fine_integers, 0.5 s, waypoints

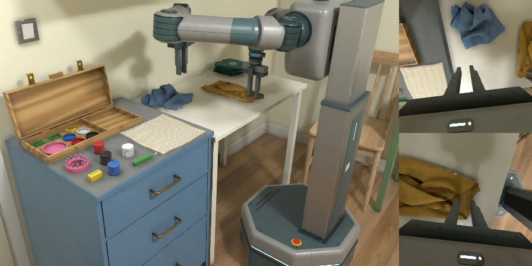R 375 -84 783, 0 -1 -100, -100 4 0, 30. L 538 288 972, 0 0 -100, 0 -100 0, 26. Base. Camera -596 1575 1548, 55 -69 -46, -78 -63 1
37491,-8362,78252,21730,-22601,32,3002,53764,28762,97214,-31367,53,-29,2574,0,0,0

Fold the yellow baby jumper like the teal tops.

37729,-8395,77227,21728,-22626,59,3003,53757,28761,97214,-31356,54,-30,2574,10,-2,-4
